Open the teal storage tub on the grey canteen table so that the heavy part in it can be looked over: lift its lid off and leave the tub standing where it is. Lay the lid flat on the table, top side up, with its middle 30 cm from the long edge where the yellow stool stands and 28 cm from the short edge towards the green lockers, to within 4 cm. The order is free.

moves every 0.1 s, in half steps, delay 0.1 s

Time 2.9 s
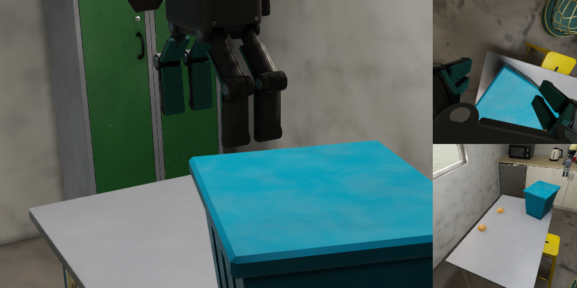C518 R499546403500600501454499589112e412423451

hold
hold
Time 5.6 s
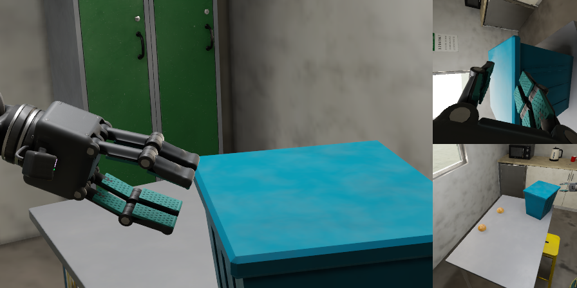C518 R486569427593536495466591523049e423429422

R472524541486480470500
R473528540483480470500
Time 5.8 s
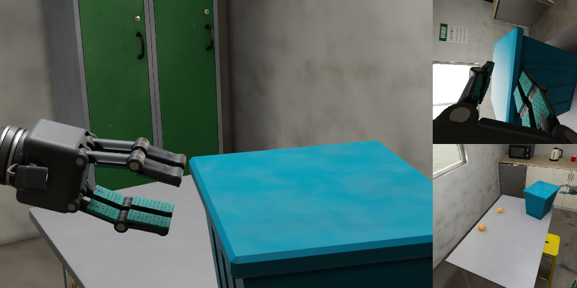C518 R484570430596528498472594517049e430436427

R473530540483480470500e570600554
R475530539486480473500
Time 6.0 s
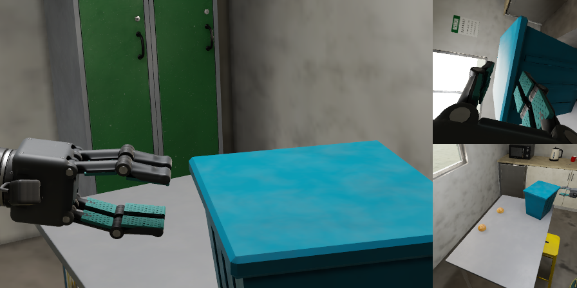C518 R480573435599515505484598509049e437446434

R479526531489484478500
R487516519493490485500
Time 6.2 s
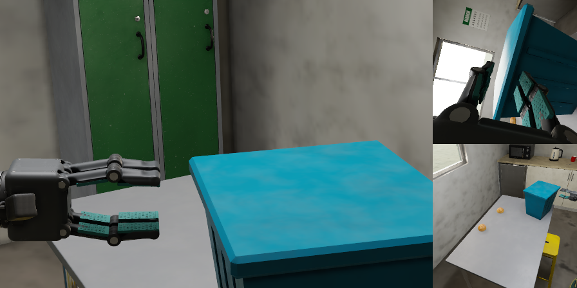C518 R477576439599506512494600503049e443456439

hold
R498500501
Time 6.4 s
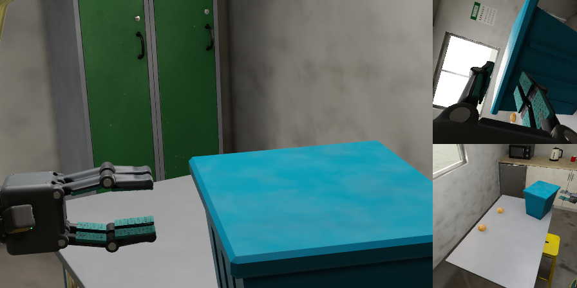C518 R476578441599501515499600500049e446462442

hold
R504502502
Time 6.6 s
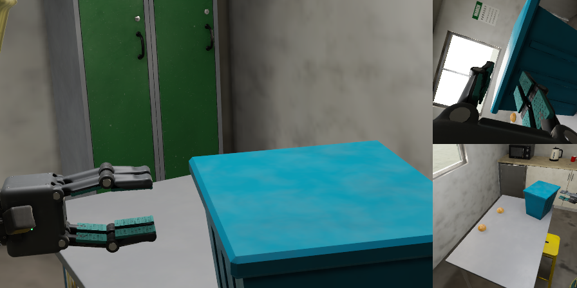C518 R476578442599500516500600500049e447462443

R525508505
R548512507
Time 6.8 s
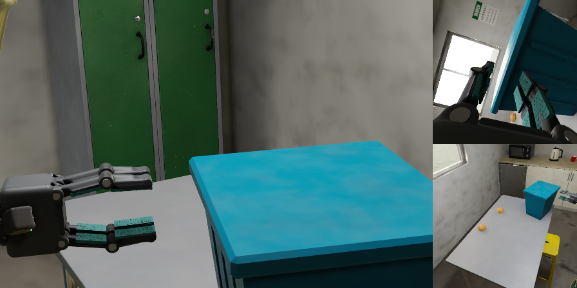C518 R476578442599500516500600500049e447463443

R556510508
R553506508e497494497
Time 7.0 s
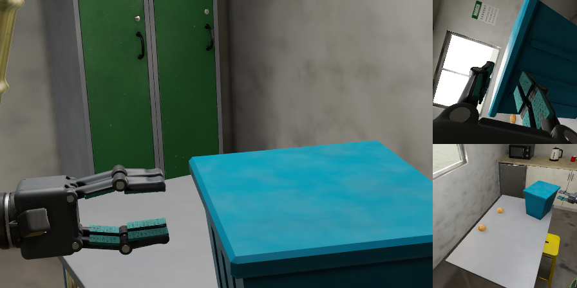C518 R479579442599500516500600500049e447463443

R545502507
R535500505
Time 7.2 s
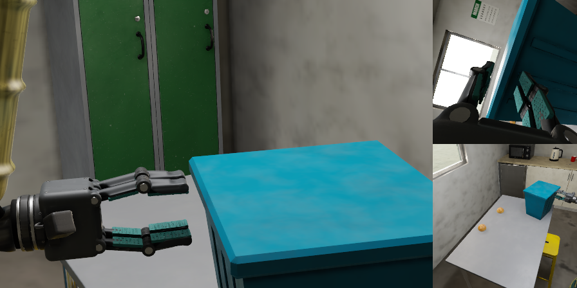C518 R487581443599500516501600500049e447463443

R524498504
R515498503
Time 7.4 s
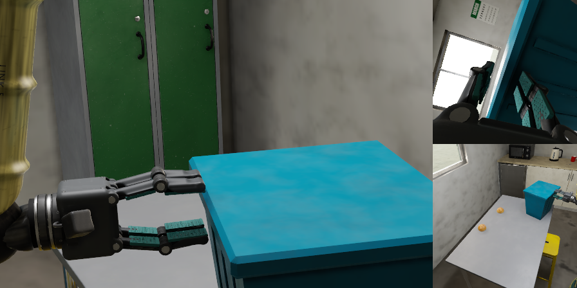C518 R491581444599500516501600500049e447462443

R507500502
hold
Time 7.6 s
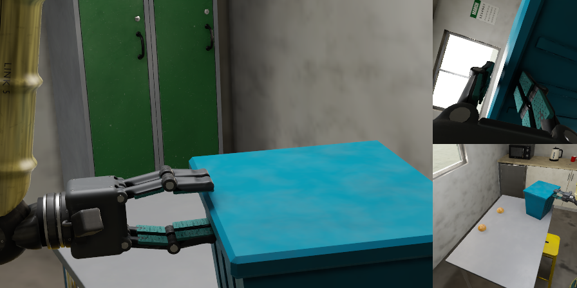C518 R493581444599500516500600500049e446462444

R500500500500498500500
R500498500500498500460
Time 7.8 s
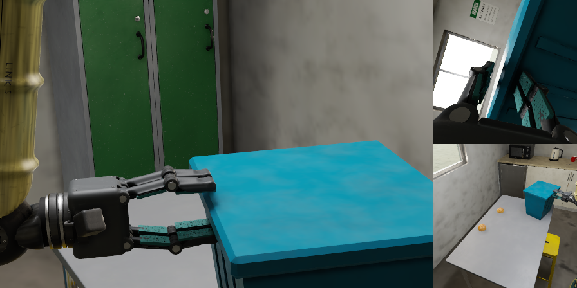C518 R493581444599500516500600500049e446462444

R498498501500500500460
R500498503500500500460
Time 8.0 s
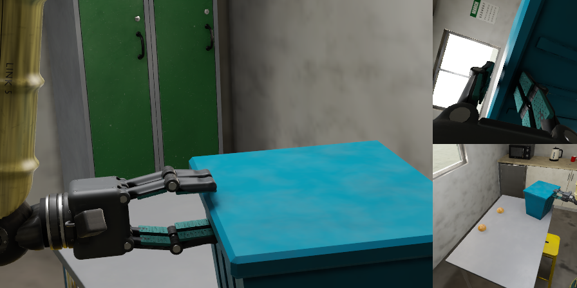C518 R493581444599500517500600500049e446462444

R500500503500500500467
hold
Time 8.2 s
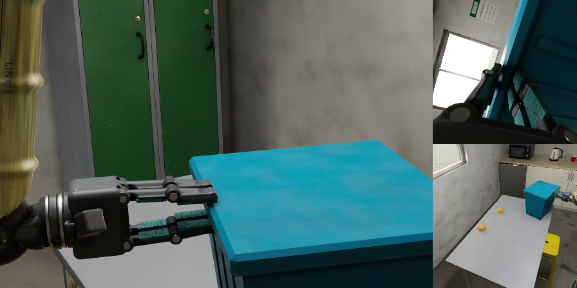C518 R493581444599500517500600500024e446462444

hold
R500496500
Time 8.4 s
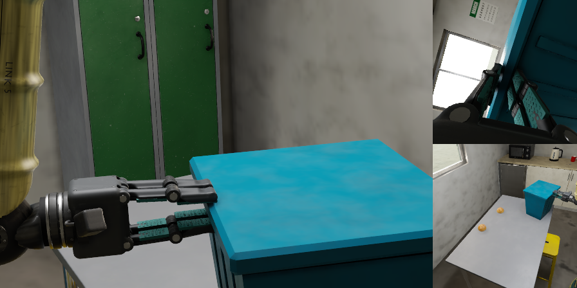C518 R493581444599500516500600500023e446462444

R500486500
R500474500
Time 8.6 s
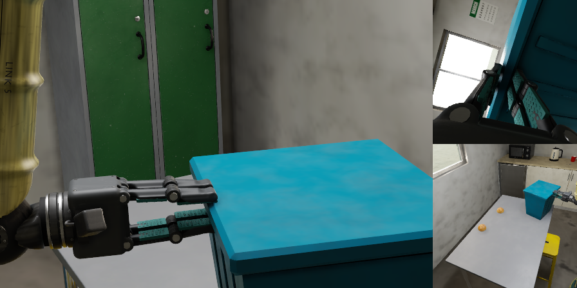C518 R493581444599500516500600500023e446462444

R498458501e481462492
R498452501
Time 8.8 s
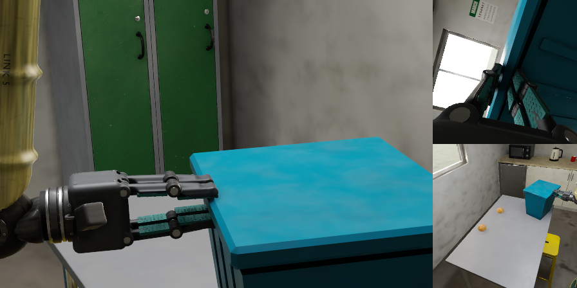C518 R493579444599501517499600499023e445459444

R500466500
R500488500502500496500
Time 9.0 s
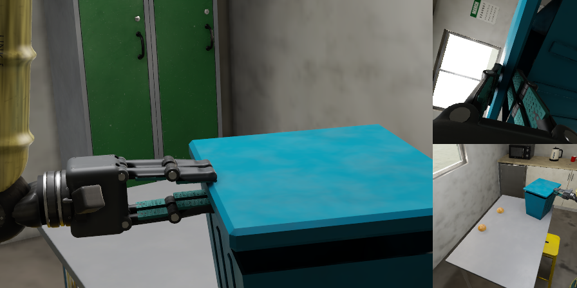C518 R493573444599501516499600499023e442454443

hold
hold
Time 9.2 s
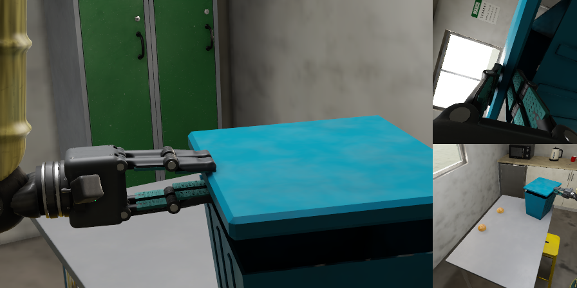C518 R493572444599500517500600500023e441452443

R488496539500498497500
R477494579500496497500e493498542
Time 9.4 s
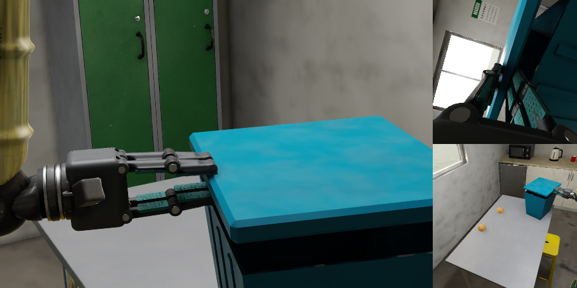C518 R493572444599500516500600500023e441453443

R471496604499496498500e489498550
R468498609499492498500e490498554
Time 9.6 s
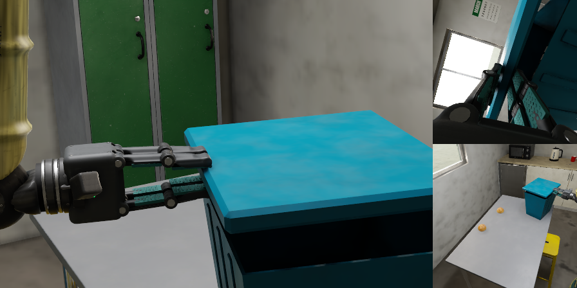C518 R491572452598500517500600500023e440453447

R468498606502490499500e489500559
R470498608502490499500e486500561
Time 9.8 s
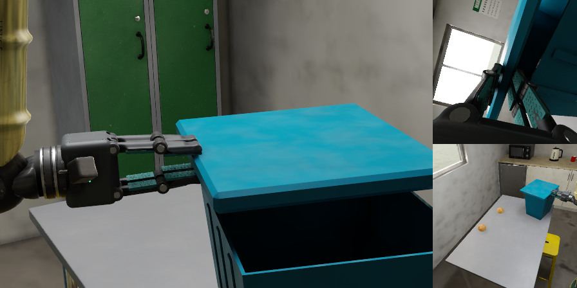C518 R488572464598500519500600499023e439452453

R469496611500490497500e484500560
R469496611500488497500e483500558
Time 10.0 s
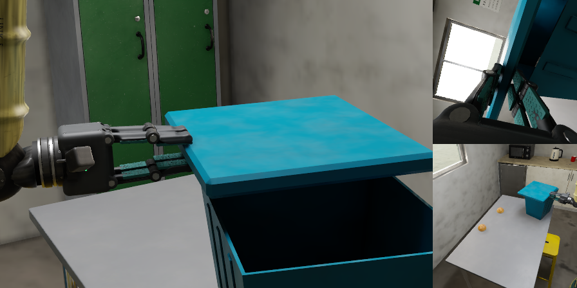C518 R484572475597500522500600500023e437452459

R471498609500488497500e483500558
R470498608502488499500e480502558
